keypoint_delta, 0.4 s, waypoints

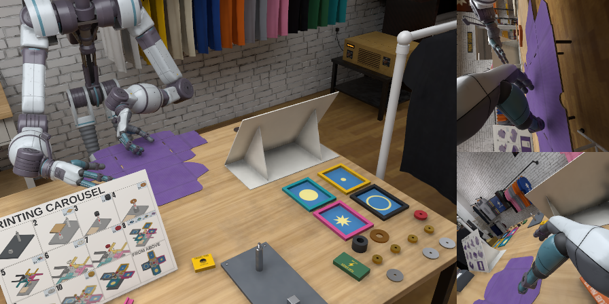R -439 780 1160, 80 41 44, 51 -8 -85, 119, tips 21 -14 152, 30 130 153, 6 130 154. L -390 880 1527, 78 57 -26, 28 4 96, 84, tips 22 -6 153, 30 -110 155, 6 -110 154. Base. Camera 907, -2 52 85, 100 4 0

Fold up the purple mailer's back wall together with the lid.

R500500500t500500500i500500500m500500500 L500506505497506498497492490t500501500i500500500m499500500 B500500500
